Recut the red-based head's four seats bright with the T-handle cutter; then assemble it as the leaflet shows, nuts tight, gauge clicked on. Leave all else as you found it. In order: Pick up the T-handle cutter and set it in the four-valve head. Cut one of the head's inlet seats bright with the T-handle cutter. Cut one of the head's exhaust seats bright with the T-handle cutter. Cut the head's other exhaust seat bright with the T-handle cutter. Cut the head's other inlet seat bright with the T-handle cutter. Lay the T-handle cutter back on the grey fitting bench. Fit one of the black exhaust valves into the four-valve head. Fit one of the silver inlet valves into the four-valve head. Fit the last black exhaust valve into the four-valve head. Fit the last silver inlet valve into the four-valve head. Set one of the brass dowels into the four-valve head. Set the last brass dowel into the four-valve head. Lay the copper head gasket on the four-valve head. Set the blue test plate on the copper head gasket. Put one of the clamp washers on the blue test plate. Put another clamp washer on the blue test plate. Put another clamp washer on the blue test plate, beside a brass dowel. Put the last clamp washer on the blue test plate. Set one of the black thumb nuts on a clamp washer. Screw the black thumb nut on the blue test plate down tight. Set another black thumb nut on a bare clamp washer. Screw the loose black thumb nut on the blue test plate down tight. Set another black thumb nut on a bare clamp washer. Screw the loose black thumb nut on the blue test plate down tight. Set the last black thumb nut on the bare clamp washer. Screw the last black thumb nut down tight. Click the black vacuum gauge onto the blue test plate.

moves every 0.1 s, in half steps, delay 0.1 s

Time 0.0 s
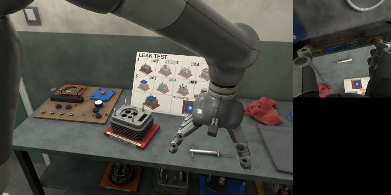C531 R540603352500600500410500545152t500408676i530590678m500590678r470590678e462496305

hold
B500500503
B500500511
B500500521
R498500502 B500500532
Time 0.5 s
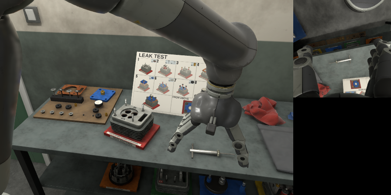C531 R537603355500600500409500542152t500408676i530590678m500590678r470590678e461496306

B500500542
B500500551
R498500500 B500500558
B500500565
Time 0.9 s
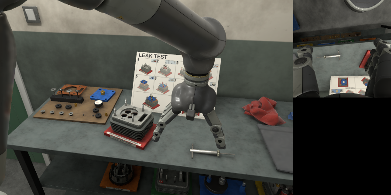C531 R524603371500600500404500528152t500408676i530590678m500590678r470590678e456496311

B500500570
B500500574
B500500577
B500500579
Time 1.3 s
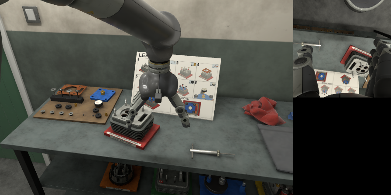C531 R504603388500600500400500509152t500408676i530590678m500590678r470590678e450496315

B500500578
B500500576
R500500500 B500500573
B500500569
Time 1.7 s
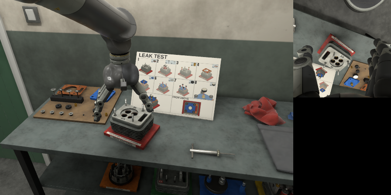C531 R471603404500600500402500482152t500408676i530590678m500590678r470590678e437496320

B500500563
B500500555
B500500547
B500500538
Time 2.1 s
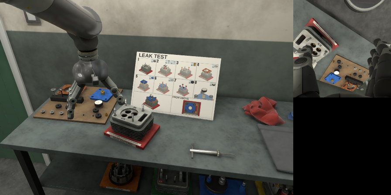C531 R448603410500600500406500465152t500408676i530590678m500590678r470590678e429496321

B500500528
R503500500 B500500518
hold
R503500500 B505500494
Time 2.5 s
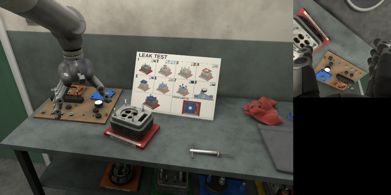C531 R440603411500600500409500460152t500408676i530590678m500590678r470590678e427496321

B515500479
R500500503 B527499463
R502502504 B537498449
B544498439
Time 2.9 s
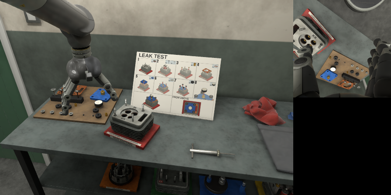C531 R448603417500600500406500467152t500408676i530590678m500590678r470590678e427496326

B548497434
B549497431
B548497433
B544497439
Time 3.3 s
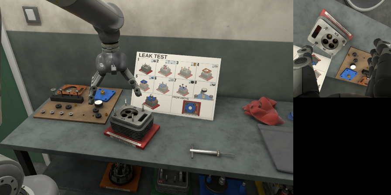C531 R473603431500600500401500490152t500408676i530590678m500590678r470590678e432496350

B538498448
B529499462
B517499476
R497498497 B506499490
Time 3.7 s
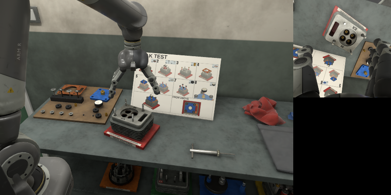C531 R488604437500600500400500502152t500408676i530590678m500590678r470590678e437496361

R496498497
hold
R500500502
hold
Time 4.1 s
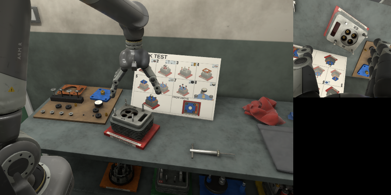C531 R487603436500600500400500502152t500408676i530590678m500590678r470590678e437496361

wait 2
B500500500
Ri500503499r500503499
Ri500513494r500513494
Ri500520490r500520490
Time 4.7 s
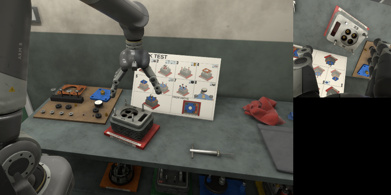C531 R488603436500600500400500502152t500408676i530591678m500590678r470591678e437496361

Ri500528483r500528483
Ri500522485r500522485
Ri500512491r500512491
Ri500506495r500506495
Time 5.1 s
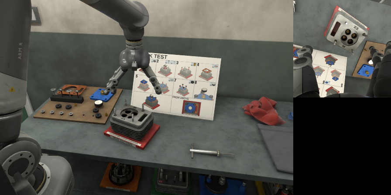C531 R488603436500600500400500502152t500407676i530620661m500590678r470620661e437496361

Ri500503497r500503497
Rt500501500m500499500
R507502495500502500500t500509500i500502498m500491500r500502498
R517508489500506500500t500512500m500488500
R530514484502514500500t500511500m500489500
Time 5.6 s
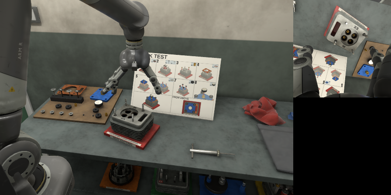C531 R489604436500600500400500503149t500412677i530621660m500584679r470621660e438496361

R539520478502522500500t500509499m500490499
R547522473502526498500t500507499m500489499
R549522471502530498500t500507500m500489500
R547522471502534498500t500506500m500488500
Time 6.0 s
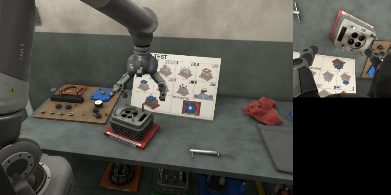C531 R498608431500600501402500520123t500424676i530622660m500570678r470622660e441497361

R547522471502536498500t500507500m500487500
R547522471504536499500t500508500m500488500
R547522471504538499500t500508500m500488500
R547522471502542498500t500509499m500488497
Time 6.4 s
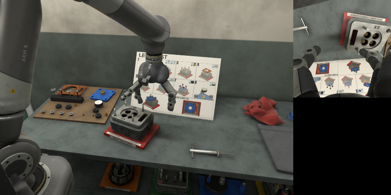C531 R508613424501600504412499547101t500431676i530622660m500555678r470622660e444498362

R547524471503542496500t500509500m500488493
R547522473503542496500t500510499m500488487
R547522473503544496500t500510500m500487485
R548522473503544496500t500510500m500489489
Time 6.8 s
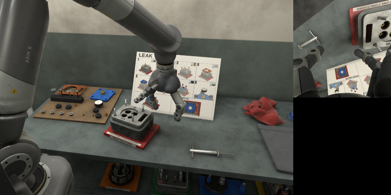C531 R517618419504600504429500570078t500440676i530622660m500541671r470622660e447499364

R547522473503544496500t500510499m500490495
R547522471501544496500t500512491m500493498
R547522471501542496500t500512487
R547522473501540496500t500512484
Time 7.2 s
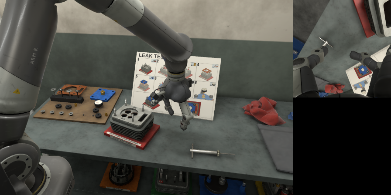C531 R529623412508600504460500592049t500455672i530622660m500527660r470622660e452502367

R547522473501540496500t500511489m500499500
R547524473501538496500t500509494
R547524473501536496500t500507498
R547522471501534496500t500500502
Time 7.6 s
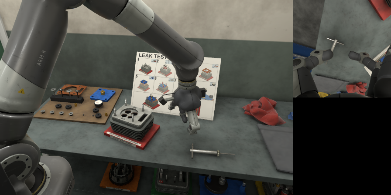C531 R538628407510599502486500599036t500467658i530622660m500526660r470622660e456505370

R547522471499530496500t500501501i500501499m500489496r500501499
R539528478499528496500t500503500i500504496m500499500r500504496
R528540483500524498500m500502501
R516540491500516498500
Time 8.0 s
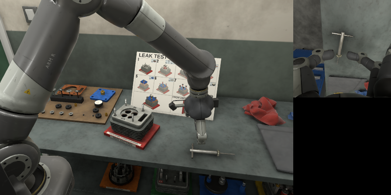C531 R549635400513599498513500599028t500470658i530622660m500521658r470622660e463511376

R507534495500508498500t500501500
R500522500
R500510500
hold
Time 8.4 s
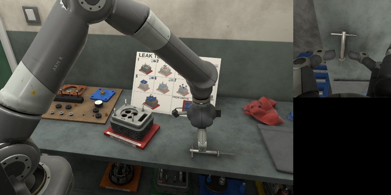C531 R551641400513599498519500598030t500472658i530622660m500526660r470622660e466514377

hold
R498502502
R499512504
R501528506500502500500
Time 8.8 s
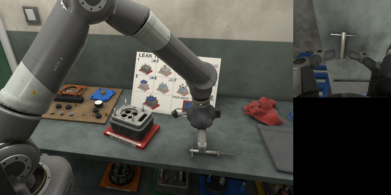C531 R551642400513599498519500598030t500472658i530622660m500526660r470622660e466514378

R502550509
R500564508500502500500
R501554504
R500536502
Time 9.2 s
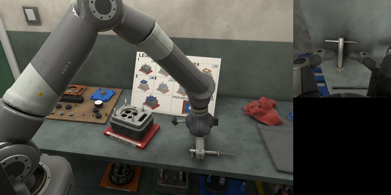C531 R551653401513599497520500598030t500472658i530622660m500526660r470622660e470519381

R498516500
R498506500i500502498
hold
R498506500498500500500i500503497
hold
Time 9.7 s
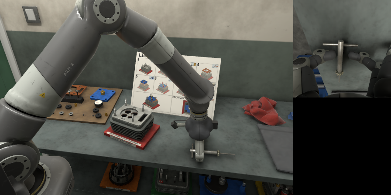C531 R551655401514599498520499598030t500472657i530623659m500526660r470622660e471521382

Rt500504501m500496501r500503497
Ri500502498
Rm500495500
Rt500503500m500495500
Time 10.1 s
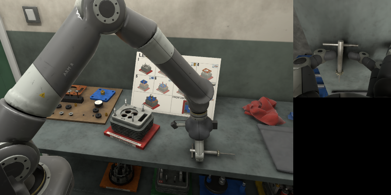C531 R551655401514599498520499598026t500474658i530623659m500524660r470621660e471521382

Rt500503500m500495500
Rm500495500
Rt500503500m500496500
Rt500503501m500496501
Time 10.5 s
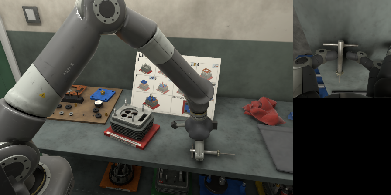C531 R551655401514599498520499598018t500477657i530623659m500519660r470621660e471521382

Rt500503501m500496501
Rt500504501m500496501
Rt500498500m500495500
Rm500495500
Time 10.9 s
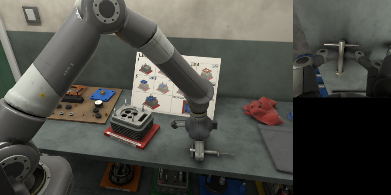C531 R551655401514599498520499598011t500480658i530623659m500514660r470621660e471521382

Rt500504498i500501499m500493496r500503497
Rt500514493i500498502m500481488r500500499
Rt500522488i500494505m500472478r500497503
Rt500522487i500490508m500469476r500494505
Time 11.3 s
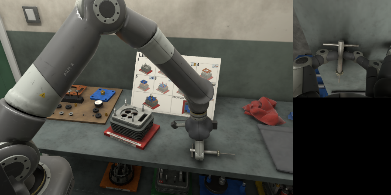C531 R551656401514599498520499598006t500481656i530623658m500510659r470618663e471521381

R500502500t500522487m500468476r500494505
R498492498t500522487i500492506m500467475r500493505
R496478499496500501500i500492506
R482458507498500508500i500492506r500496503
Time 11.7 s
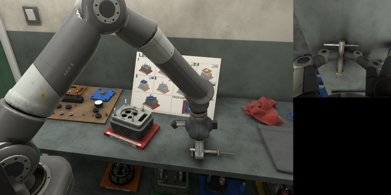C531 R551654402513599499521499598004t500483657i530618662m500510659r470611668e470520381

R467440520502500519500i500492505r500495503
R452430527504500529500i500492505r500496502
R442430531506502538500i500492505r500499501
R440432534509502545500i500492505r500497502
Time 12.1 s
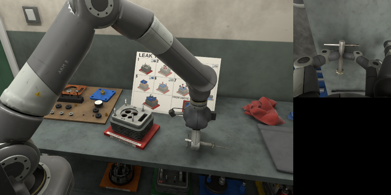C531 R542642406497600501521500598004t500483657i530608669m500510659r470606671e468515377

R437434536512502551500i500492505r500496502
R437436536513502556500t500521486i500492504r500499501
R437438536512502560500r500499500
R437438536514500562500
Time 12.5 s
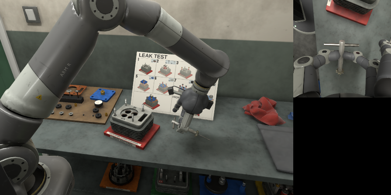C531 R528627414461592509522500597004t500483657i530599675m500510659r470605672e475519373

R435438536516502562500i500497501r500502499
R435438536516502562500
R435438536516502563500
R435438536514502560500
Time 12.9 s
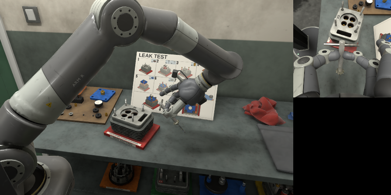C531 R512613422425564518523500597004t500483657i530595676m500510659r470604673e485527371

R435438536513502556500
R433440537514502552500
R431442537513502548500
R433448535510502541500
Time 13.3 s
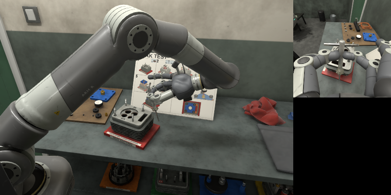C531 R500601429408533523524500597004t500483657i530595676m500510659r470606672e489530368

R440458532508502532500e504500493
R454486523504500519500
R473514513502500509500
R486526507
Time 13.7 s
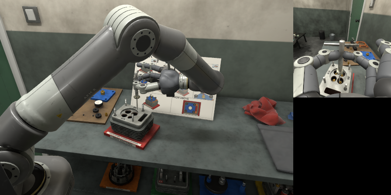C531 R487593435404510525525500597004t500483657i530595676m500510659r470606672e490530368

R495524503
R500514500
hold
hold
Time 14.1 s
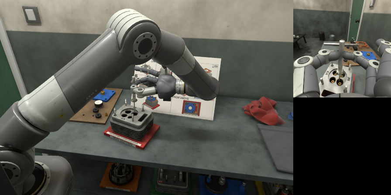C531 R485598436403508525525500597004t500483657i530595676m500510659r470606672e491532369

hold
R497510504
R492520507
R495522505
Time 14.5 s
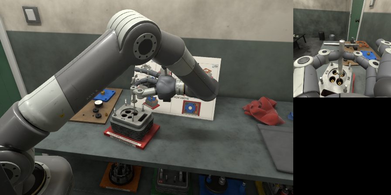C531 R484600437404508525525500597004t500483657i530595676m500510659r470606672e491533371

R498518502
R500516500
R500514500
R500512500
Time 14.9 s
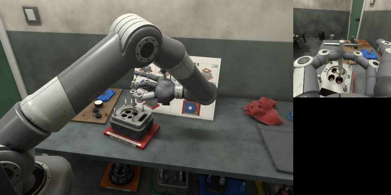C531 R484603437404508525525500597004t500483657i530595676m500510659r470606672e492535371

R500516498
R500516500
hold
hold
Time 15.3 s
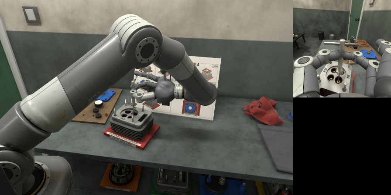C531 R484604438404508525525500597004t500484656i530595676m500510659r470606672e492536372

hold
R501510496
R501508496500498502500
R507508495502498509500
R513508495503498513500
R507506497501494504500
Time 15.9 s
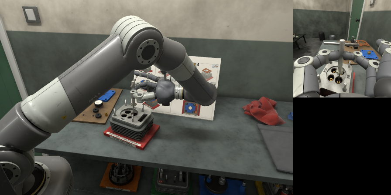C531 R485604437403506525525500597004t500484657i530595676m500510659r470606672e493537371

R493506503497488493500
R481506504495492487500
R479506504495502483500
R488506500499512487500
